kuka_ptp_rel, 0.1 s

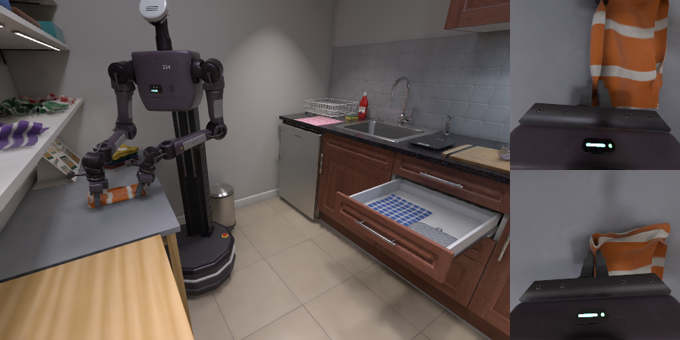R joints -7 12 -11 95 2 -86 65, 417 -259 799, 4 -19 -98, -81 -58 8, 4. L joints -12 0 -43 93 -5 -57 -8, 319 -122 799, 21 -42 -89, -81 -58 8, 9. Torso joints 840. Base. Camera 1304 555 1356, -92 -10 -39, -10 100 -2

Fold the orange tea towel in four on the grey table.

R: PTP_REL {A1 -0.38, A2 -0.06, A3 0.31, A4 0.85, A5 -0.05, A6 -0.16, A7 -0.18}
R: GRIP(0.0)
L: PTP_REL {A1 0.06, A2 0.39, A3 -0.57, A4 0.95, A5 0.49, A6 -0.75, A7 -0.04}
L: GRIP(4.9)
